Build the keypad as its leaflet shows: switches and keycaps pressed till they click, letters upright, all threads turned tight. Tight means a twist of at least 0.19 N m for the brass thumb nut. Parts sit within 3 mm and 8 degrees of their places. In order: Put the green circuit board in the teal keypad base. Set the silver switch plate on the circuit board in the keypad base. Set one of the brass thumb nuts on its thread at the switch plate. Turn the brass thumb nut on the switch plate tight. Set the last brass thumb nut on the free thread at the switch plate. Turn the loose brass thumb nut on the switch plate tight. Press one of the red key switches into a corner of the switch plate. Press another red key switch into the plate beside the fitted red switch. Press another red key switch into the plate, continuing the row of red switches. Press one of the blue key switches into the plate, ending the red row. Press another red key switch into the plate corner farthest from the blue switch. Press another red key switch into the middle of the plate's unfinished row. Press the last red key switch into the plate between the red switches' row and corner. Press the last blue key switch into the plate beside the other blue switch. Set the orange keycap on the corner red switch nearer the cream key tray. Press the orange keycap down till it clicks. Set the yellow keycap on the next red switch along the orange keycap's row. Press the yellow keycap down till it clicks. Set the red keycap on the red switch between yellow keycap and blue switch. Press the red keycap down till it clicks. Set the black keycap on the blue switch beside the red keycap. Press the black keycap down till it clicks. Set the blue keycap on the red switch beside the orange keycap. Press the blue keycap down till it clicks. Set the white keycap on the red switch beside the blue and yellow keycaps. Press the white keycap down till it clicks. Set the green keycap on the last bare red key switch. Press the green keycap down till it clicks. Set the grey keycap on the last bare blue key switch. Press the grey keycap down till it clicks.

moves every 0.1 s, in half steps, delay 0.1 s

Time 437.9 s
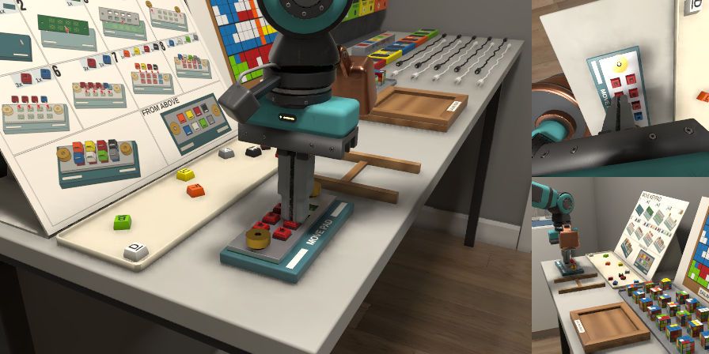C524 R504568376499600501412499547003

R504494498
hold
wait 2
R504494498498498500510
R504494498498498500507
hold
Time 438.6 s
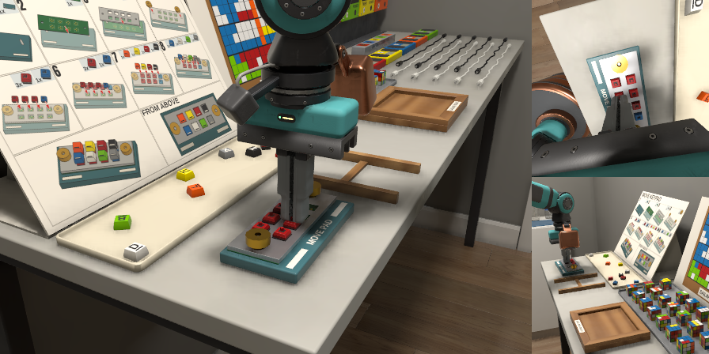C524 R504568376500600501411499546013

R502496500500500500500
R500492502
R500484502
R501472514500506500500
R499458534500514500500
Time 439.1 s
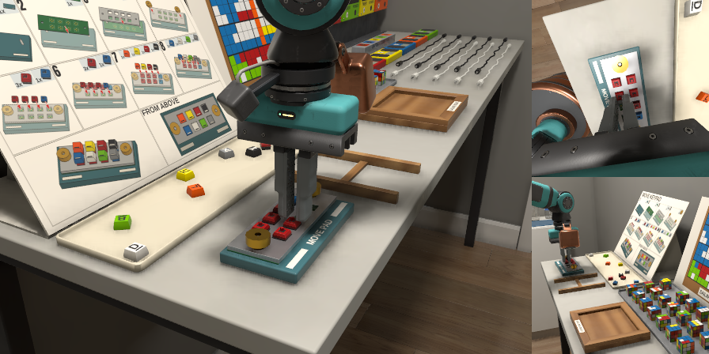C524 R504567376500600501411500546009

R496452567500526500500
R491458601500538500500
R490472629500548500500
R487486646500554500500
R488496654500558500500
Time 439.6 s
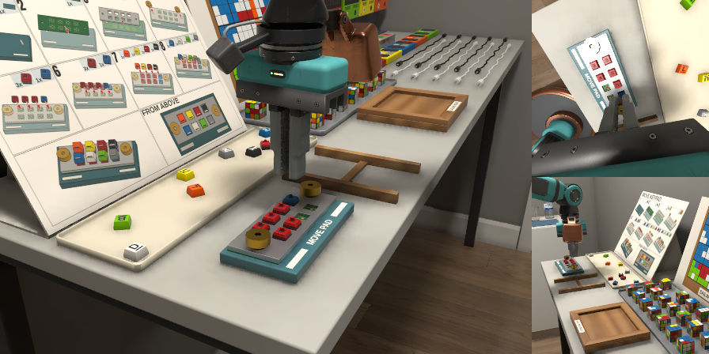C524 R502560393500600500424500565009

R488504656500558500500
R488510658500560500500
R488516658502560500500
R488518654502558500500
R489518646502554500500
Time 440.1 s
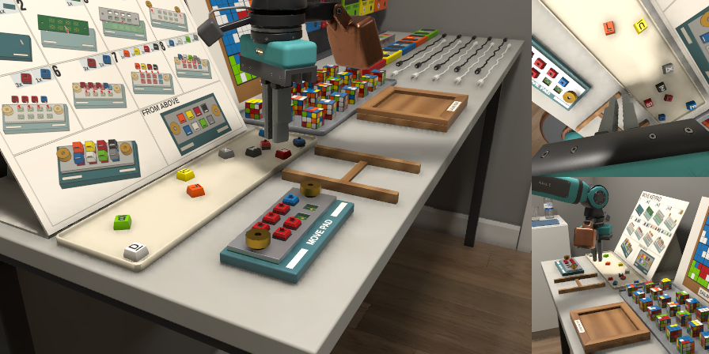C524 R499561421500600499452501588009

R491516623502546502500
R494512593502534502500
R497506558502522502500
R499500530
hold
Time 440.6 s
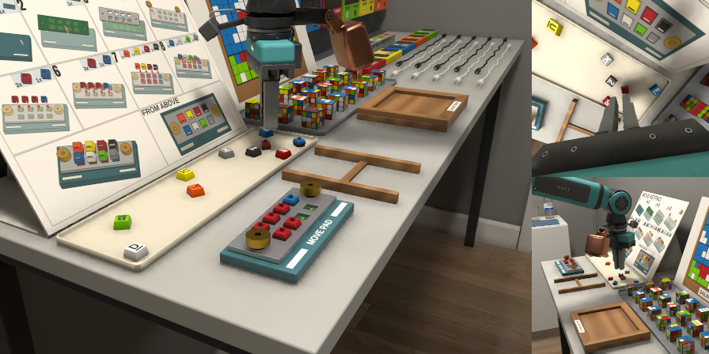C524 R497564444500600500480500598009

R500498504500502500500
hold
hold
hold
R504510500
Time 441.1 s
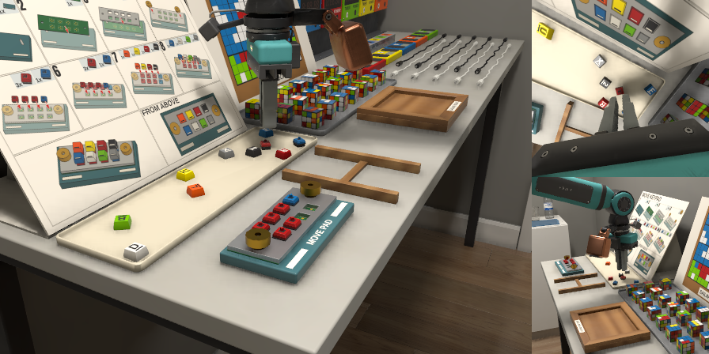C524 R497565445500600500482500598009

R504522500
R502532500
R502532500
R502524500
R502514500
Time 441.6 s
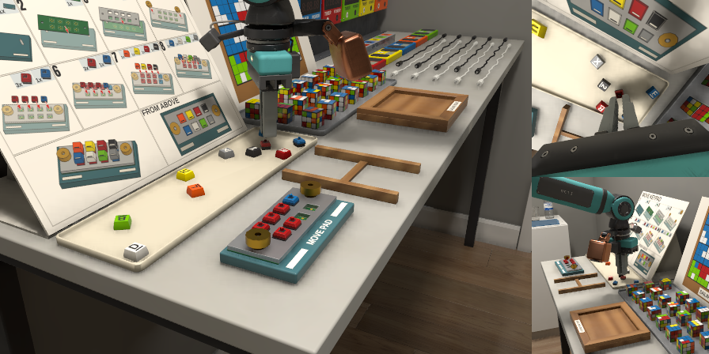C524 R497569445500600500482500598009

hold
hold
hold
hold
R502498500500500500491
hold
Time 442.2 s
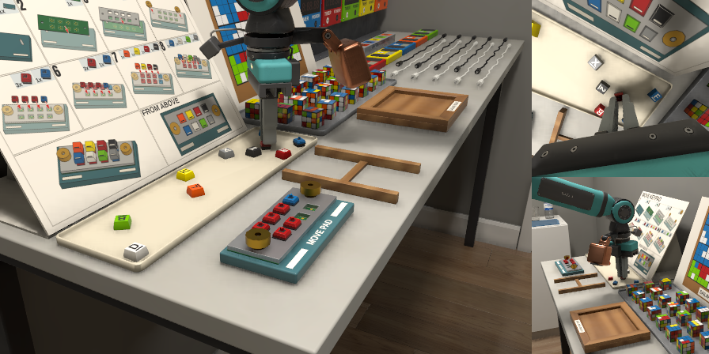C524 R497571445500600500482500598009

hold
hold
R504492500
R504484500
R503468494500498500500
R505450484500494500500
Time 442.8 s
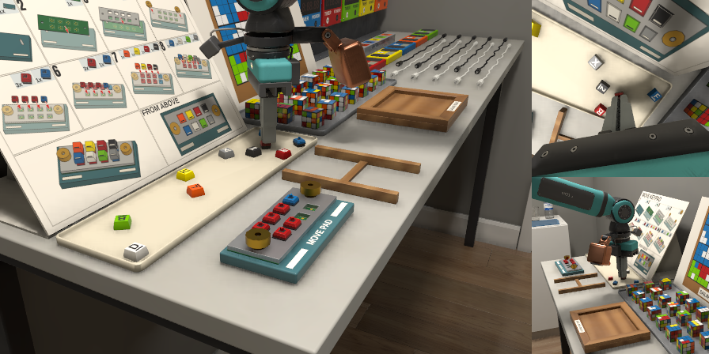C524 R497570445500600500482500598003

R508440459500484500500
R513440426500472500500
R519454394500458500500
R522472369500448500500
R525488353500440500500
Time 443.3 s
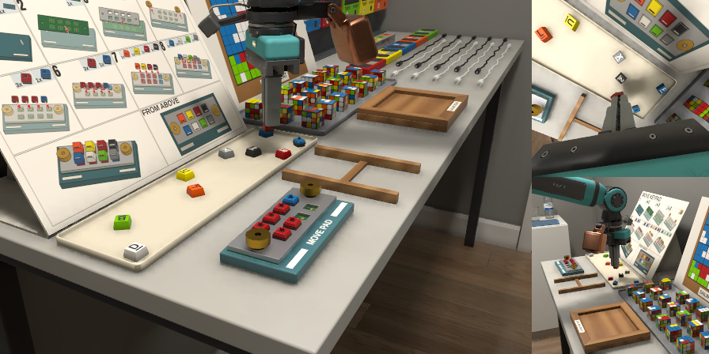C524 R499560433500600500466500594003

R526498347498436500500
R526504343498436500500
R526508343498436500500
R526510345498438500500
R525510355498440500500
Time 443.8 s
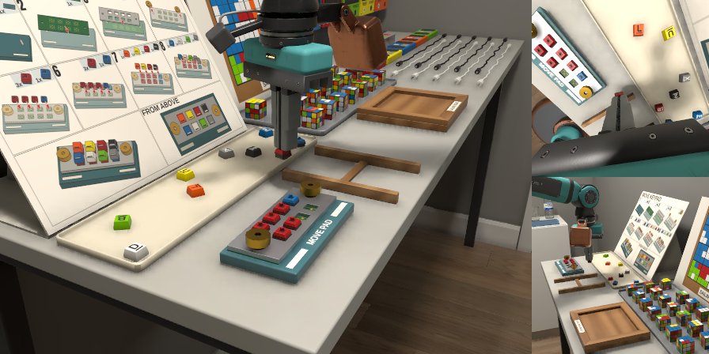C524 R503561403500600501429500571003

R521508376498450502500
R518506406498462500500
R513502439498476500500
hold
R505498488
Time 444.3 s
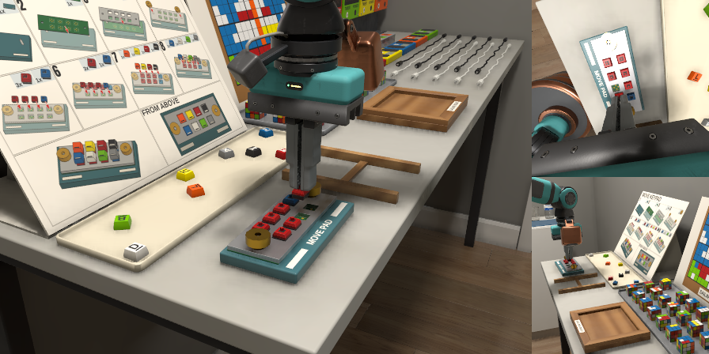C524 R506563382500600500412500548003

R504498496500498500500
hold
hold
hold
R502510500
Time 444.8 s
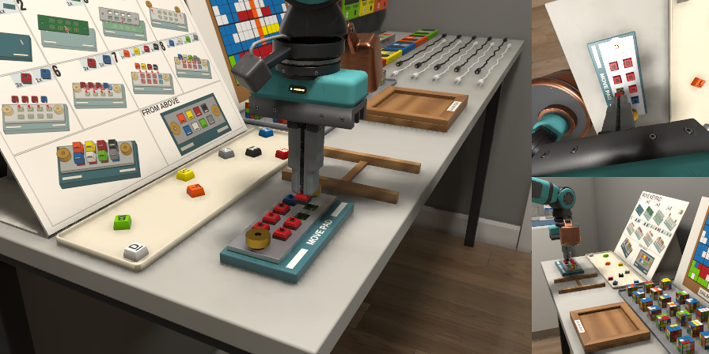C524 R507563381500600500411500546003

R500522500
R500526500
R500524500
R502520500
R502520500
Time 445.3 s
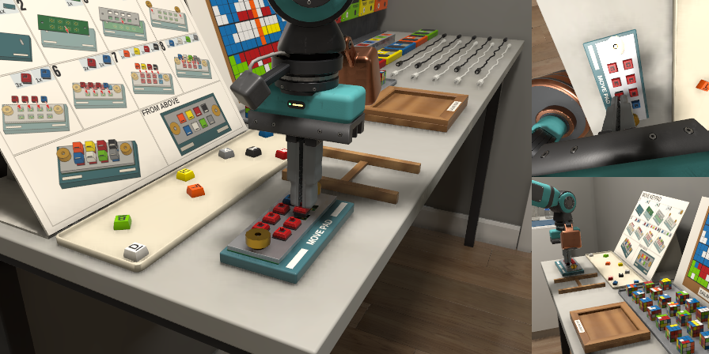C524 R506567381500600500411500546003

R502522500
R502524500
R502524500
R502522500
R502514500
R502504500
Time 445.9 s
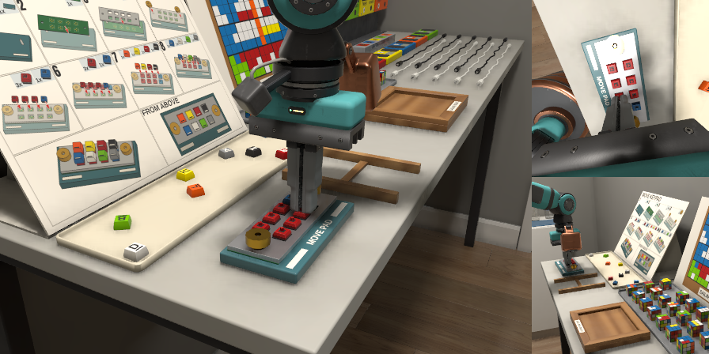C524 R506568381500600500411500546003

R502498500
R504494500
hold
hold
hold
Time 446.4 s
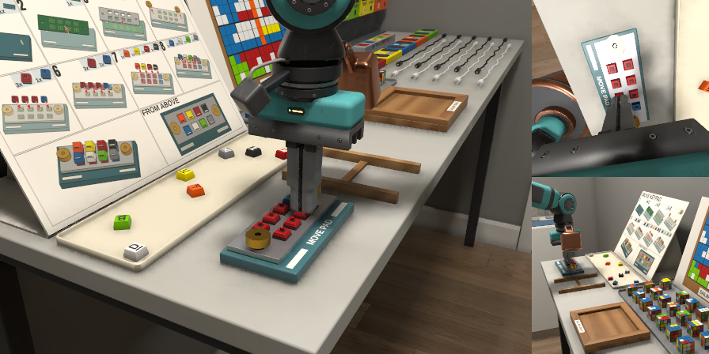C524 R506568381500600500411500546003

R502492500500500500510
R502492500500500500507
R502494500
hold
R502494500
R502486502
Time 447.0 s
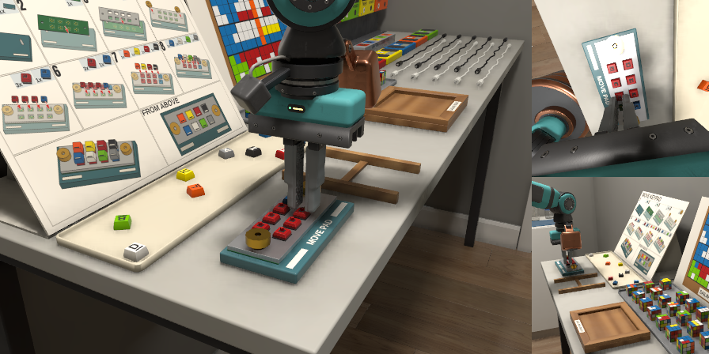C524 R506568381500600500411500546009

R503474514500502500500
R505458532500506500500
R506454564500512500500
R507458596500518502500
R507472624500522500500
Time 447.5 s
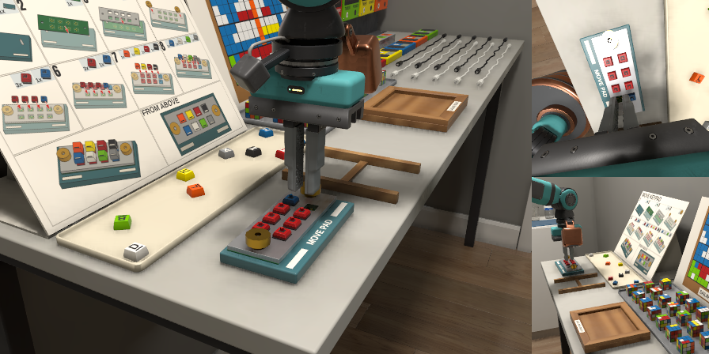C524 R507562387500600500413500550009

R507484642500526500500
R507496650502528500500
R510504654502530500500
R510510654502530500500
R510516656502530500500
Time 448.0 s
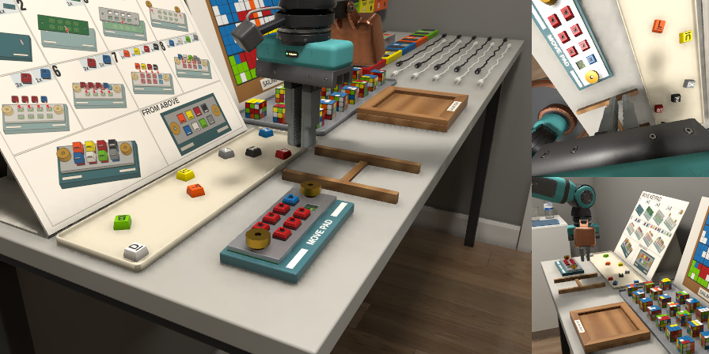C524 R508560415500600499424500565009

R508518652502528500500
R509518642502526500500
R507514620502522500500
R506512590502516500500
R505506558502510502500
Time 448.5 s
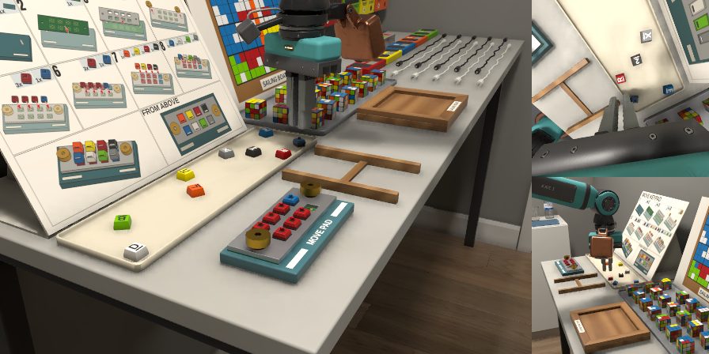C524 R509564443500600499436501577009

hold
hold
hold
hold
hold
R504504500500516500500
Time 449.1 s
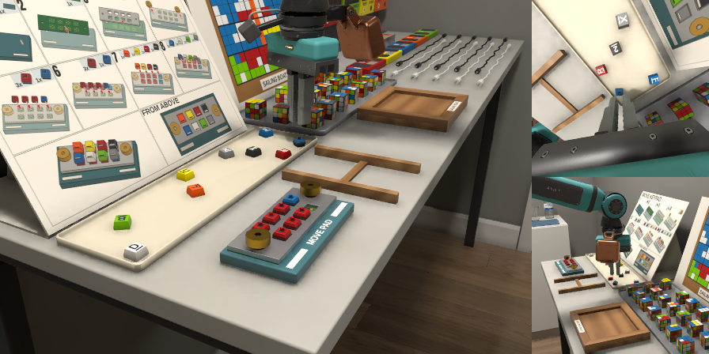C524 R509565449500600500439500579009

R508510501500528500500
R510516501500534500500
R508518501500528500500
R506522499500518500500
R504524500
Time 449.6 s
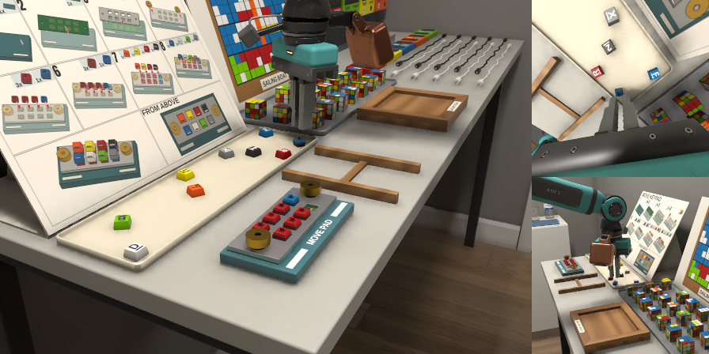C524 R510567449500600500453500588009

R504522500
R502514500
R502506500
hold
hold
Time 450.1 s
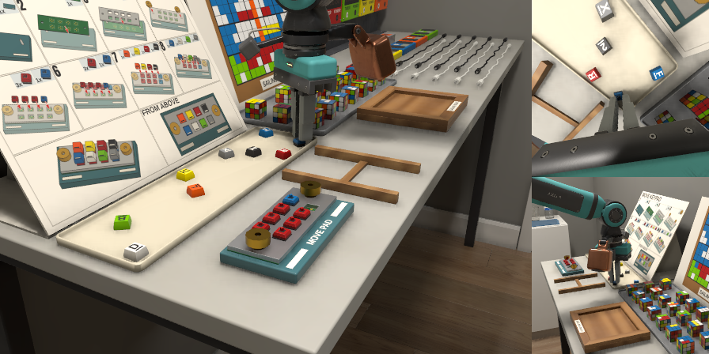C524 R510571449500600500455500589009

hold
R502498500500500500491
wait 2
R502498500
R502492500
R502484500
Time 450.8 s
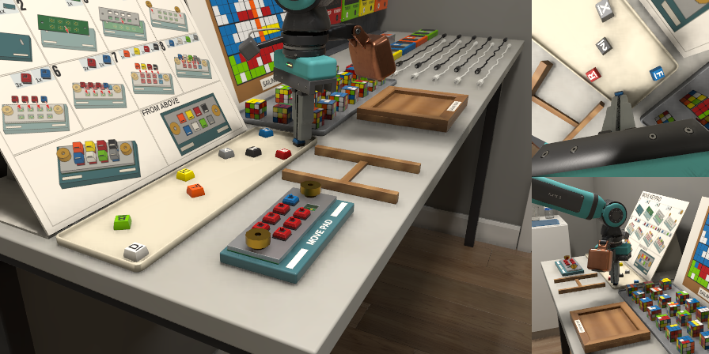C524 R510571449500600500455500589003

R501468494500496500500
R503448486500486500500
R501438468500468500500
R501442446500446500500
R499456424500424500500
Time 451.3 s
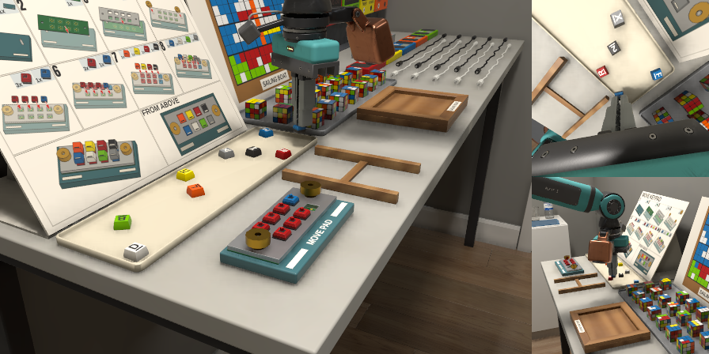C524 R510563445500600500443500582004

R498474406500408500500
R497488398500398500500
R498496394498394500500
R498500392498392500500
R498502392498390502500
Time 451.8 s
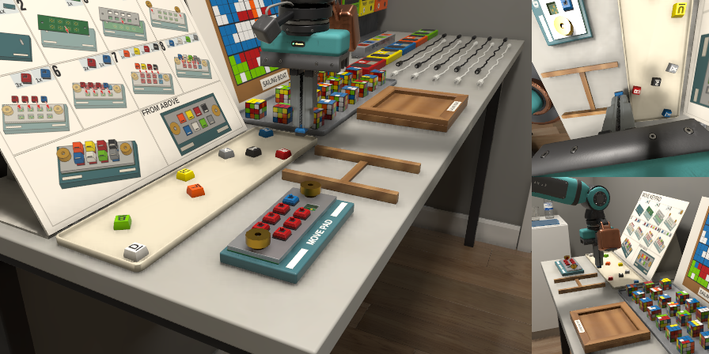C524 R509560427501600501406500535003

R498502390498390502500
R498504392500390502500
R498506392500392500500
R498506392500392500500
R496506394498394500500
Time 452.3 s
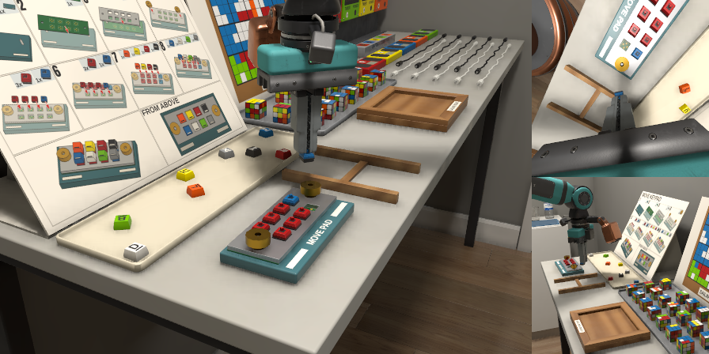C524 R508561406500600501408501460003

R497506398498398500500
R498504412498412500500
R500502434498434500500
R502500458498458500500
R502500478498478502500
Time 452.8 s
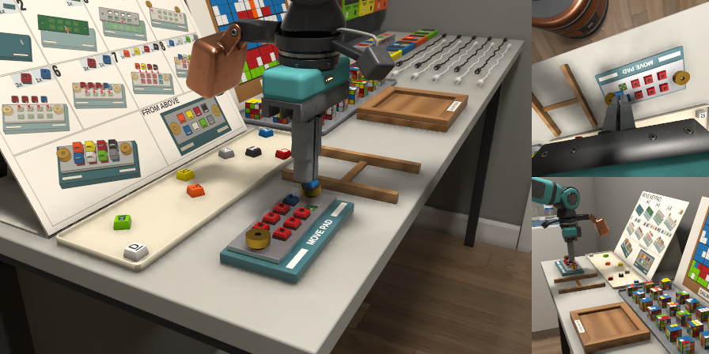C524 R507563387500600501450501413003

hold
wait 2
R502496500500500500500
hold
R502504500
R504516500
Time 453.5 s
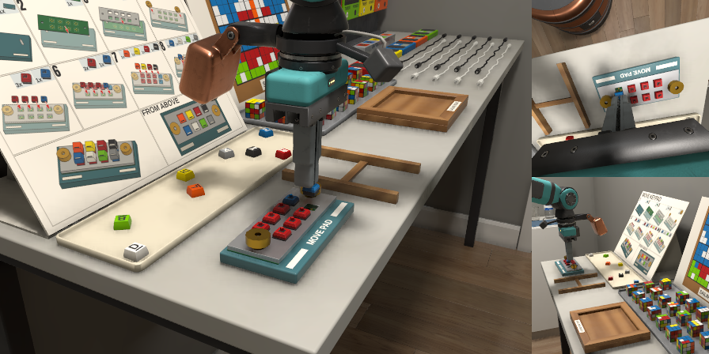C524 R507563386500600500454500411003

R504524500
R502524500
R502520500
R502520500
R504520500
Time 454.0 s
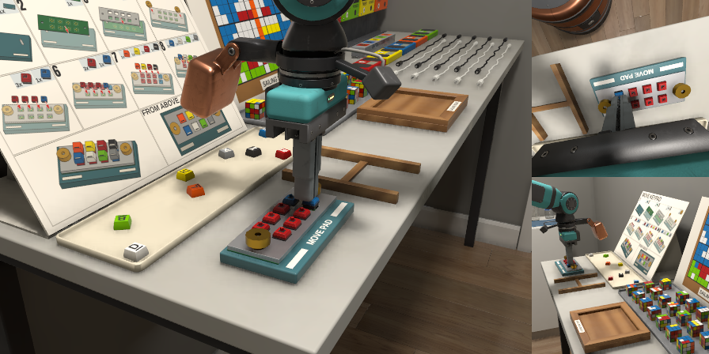C524 R507567387500600500454500411003

R502526498
R502524500
hold
R502518498
R504508498
R504500498
R504496498
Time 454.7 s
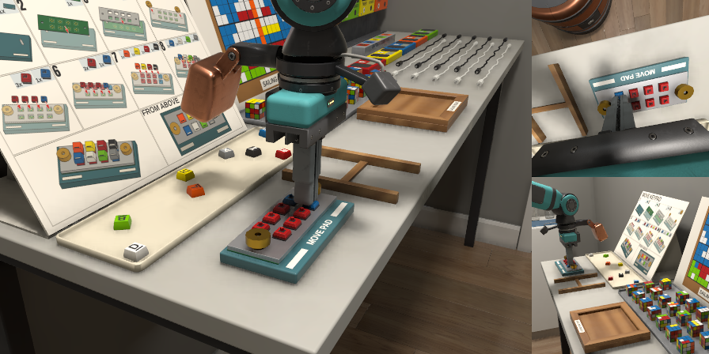C524 R507568387500600500454500411003

R504494498
R504492498
hold
hold
R504492498500500500510
R502492498500500500507
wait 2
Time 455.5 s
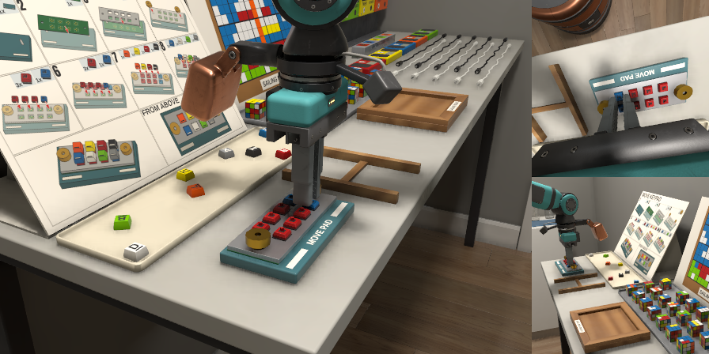C524 R508568386499600500454500411009

hold
R502490500
R498482502500496500500
R483468510500484504500
R463458517503468506514
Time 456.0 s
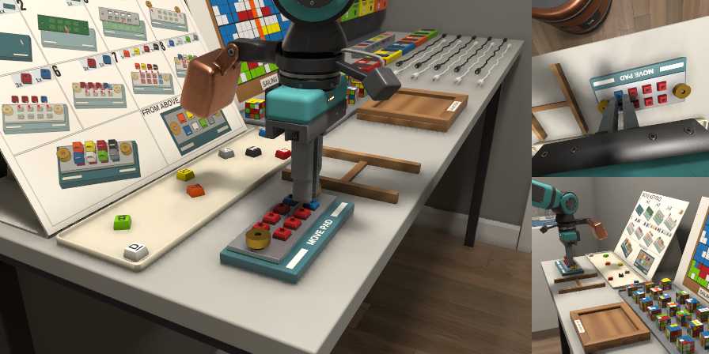C524 R507566386500600500455500411009

R432462530503444512500
R407476540503424516500
R388492550502410518500
R380504553502402520500
R382514553500404520500
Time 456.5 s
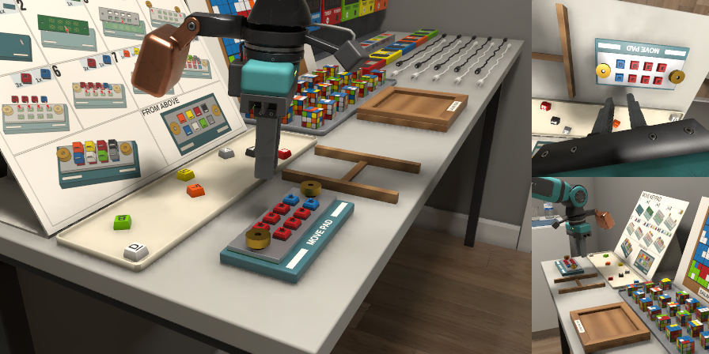C524 R491561393491600499497499400023

R392518550498410520500
R415516540495430516500
R440510527495450512500
R467506515497470508500
R485500507
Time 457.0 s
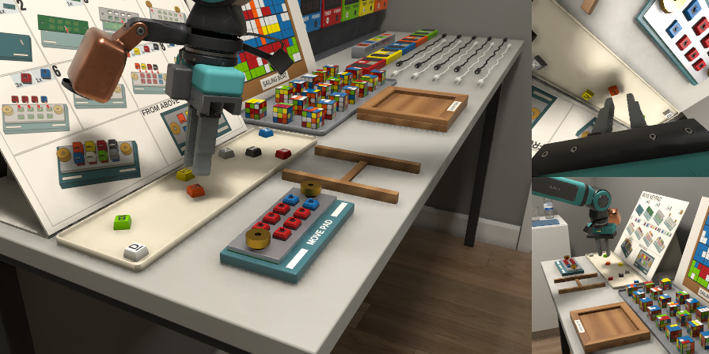C524 R473565402483598490547500412023

hold
hold
hold
hold
R504510500
R504524502
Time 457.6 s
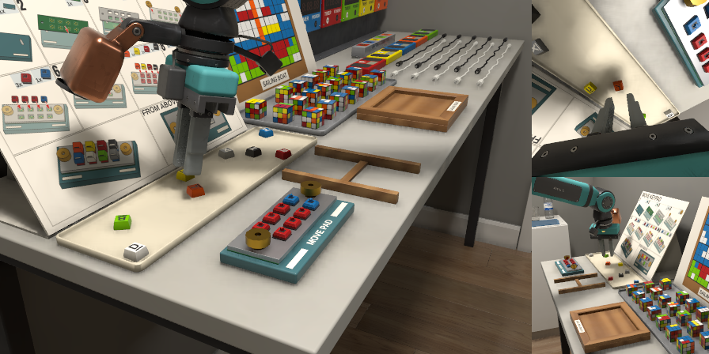C524 R471565402482598489551500414023

R504532502
R502532502
R502522500
R502514500
hold
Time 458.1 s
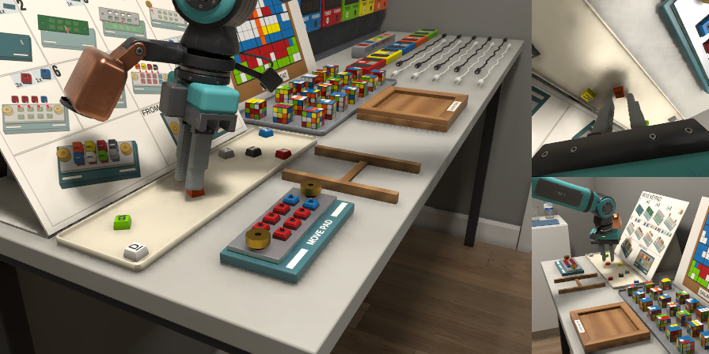C524 R471571403482598489551500414023

hold
hold
hold
R502496500500500500490
hold
hold
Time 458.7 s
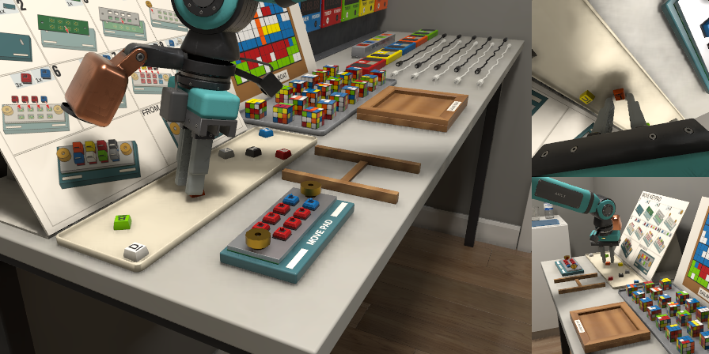C524 R471572403482598489551500414023

hold
hold
R502488500
R504476498500502500500
R509454489500510500500
R518436476500522500500
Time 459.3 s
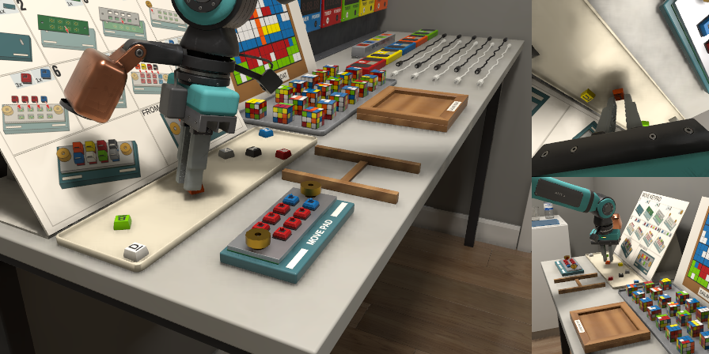C524 R471570403482598489550500414015

R536434453500546500500
R552444429500568500500
R566466412500588500500
R573486401502596502500
R575502399502600502500
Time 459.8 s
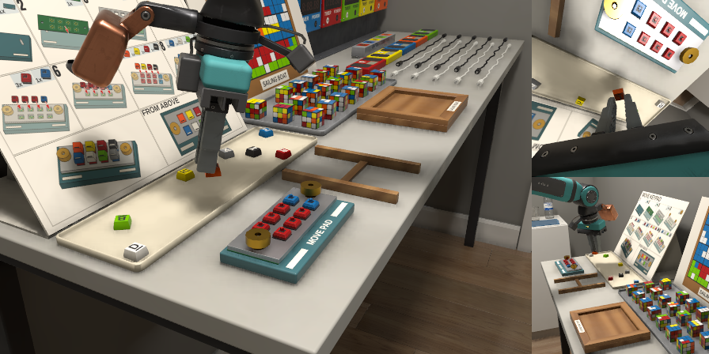C524 R481560389479598499507500400015

R573508401500598502500
R561510418500582500500
R547506440500560500500
R529504465500536500500
R516500482
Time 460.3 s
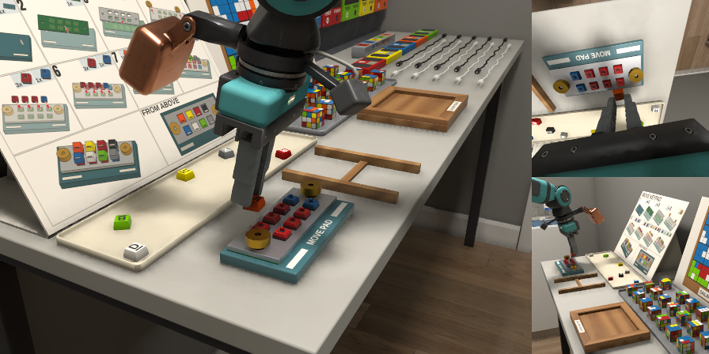C524 R492562374481598510456501410015

hold
hold
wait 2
R502502500
R502510500
R502514500
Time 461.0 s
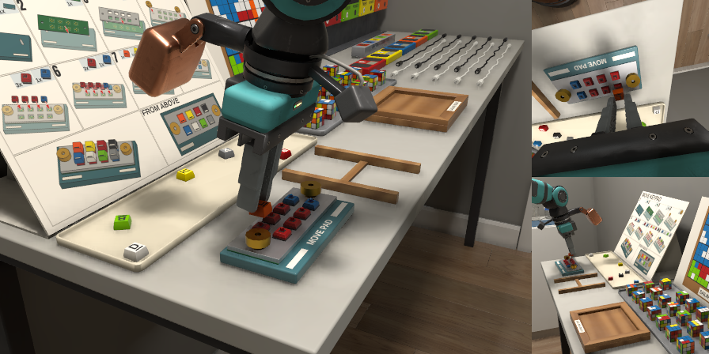C524 R493562373481598510454500411015

R502514500
R502510500
R502506500500500500505
hold
hold
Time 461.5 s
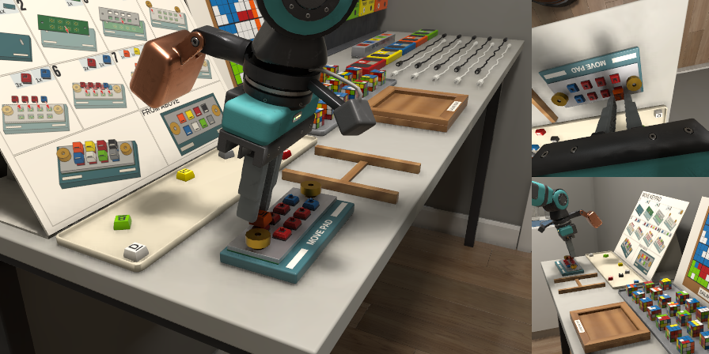C524 R493565373481598510454501411021

hold
hold
R504490500
R504486500
R502486500
R502490500
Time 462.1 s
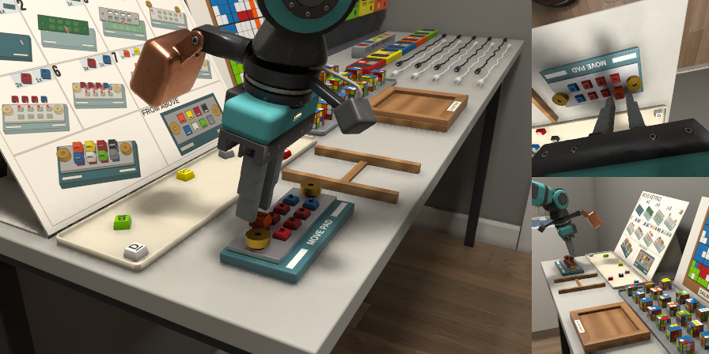C524 R493564373481598510454500411020

hold
hold
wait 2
R506498495493500491489
R512498495488500479500
R513500493483500471500
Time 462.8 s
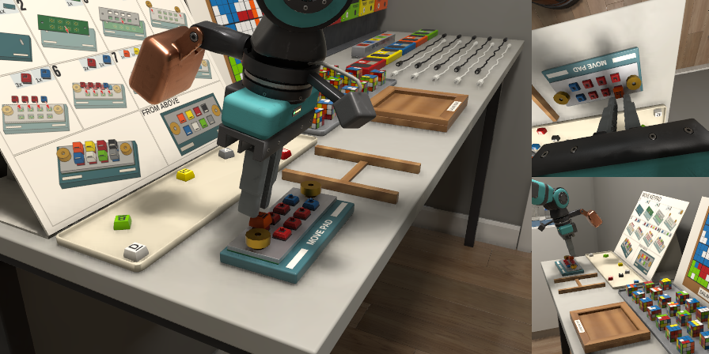C524 R493564373484598509454500411009

R514502495483500469500
R510512495488500477500
R508522497
R506528497
R504530498
